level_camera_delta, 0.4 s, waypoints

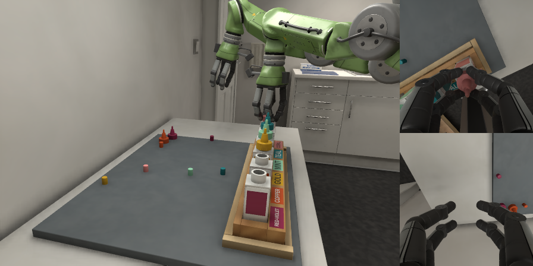R 78 149 1061, -21 97 14, -40 4 -91, 33, tips 18 -24 146, 18 24 146, -18 24 147, -18 -25 147. L 209 211 824, 0 100 0, 72 0 69, 4, tips 22 7 145, 18 -14 146, -18 -7 144, -18 10 145. Base. Camera 355, 0 31 95, 100 -2 0

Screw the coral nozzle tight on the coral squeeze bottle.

R500500500500500500499t500500500i500500500m500501499r500500500 L501499501501505500496t497496498i500514495m500506497r500490496 B500500500
